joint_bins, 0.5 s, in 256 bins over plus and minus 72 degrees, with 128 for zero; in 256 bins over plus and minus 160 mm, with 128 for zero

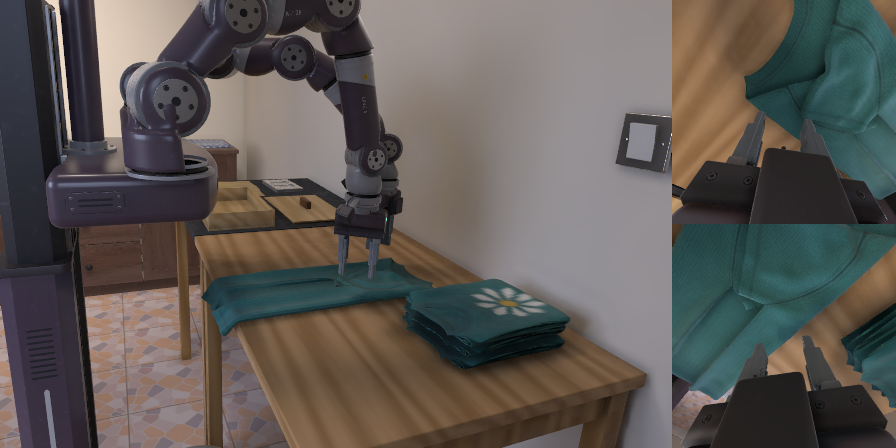R joints -6 38 26 102 1 14 -51, 411 -151 74, -1 0 -100, 83 -55 -1, 48. L joints -21 62 14 61 0 43 -36, 537 2 70, -1 0 -100, -84 -54 0, 48. Torso joints 751. Base. Camera -6 -992 437, 38 88 -28, 92 -38 5

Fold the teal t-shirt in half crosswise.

130 146 117 102 128 148 98 122 130 134 124 120 128 133 100 121 128 128 128 128
